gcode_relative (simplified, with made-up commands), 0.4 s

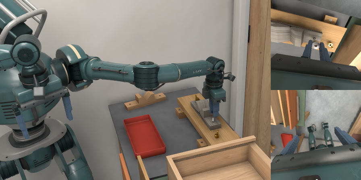R 416 -26 427, 0 0 -100, 0 -100 0, 110. L 362 646 140, 0 0 -100, 93 -37 0, 23. Base. Camera 1158 -198 882, -75 46 -47, 56 82 -11

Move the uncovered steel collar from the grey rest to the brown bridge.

T2 G91 G1 X59.8 Y-10.0 Z-3.6 A0.0 B0.0 C0.0 S0.4
